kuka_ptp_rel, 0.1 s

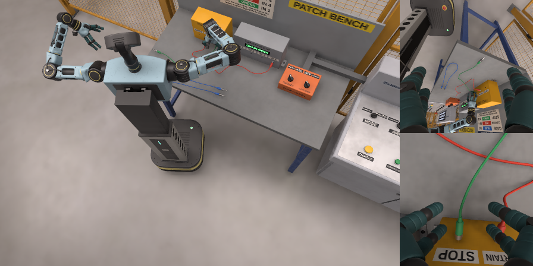R joints 84 72 -102 105 81 -72 -37, 452 -354 978, 6 -2 -100, 31 95 0, 60, tips 19 -39 124, 19 37 124, -19 37 124, -19 -37 124. L joints -31 83 52 113 122 -97 -152, 365 331 1204, 2 -52 -85, 100 4 0, 112, tips 19 66 131, 19 -66 131, -19 -66 131, -19 66 131. Torso joints 815. Base. Camera -737 -539 2659, 32 13 -94, 6 -99 -12

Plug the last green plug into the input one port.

R: PTP_REL {A1 1.70, A2 -1.13, A3 -1.57, A4 3.03, A5 -0.34, A6 -0.10, A7 -0.17}
R: GRIP(86.4)
R: SET_index({index_x 0.0, index_y 5.2, index_z 0.2})
R: SET_middle({middle_x 0.0, middle_y 4.7, middle_z 0.0})
R: SET_ring({ring_x 0.0, ring_y -4.4, ring_z 0.1})
L: PTP_REL {A1 0.00, A2 0.10, A3 -0.02, A4 -0.07, A5 0.05, A6 0.03, A7 -0.01}
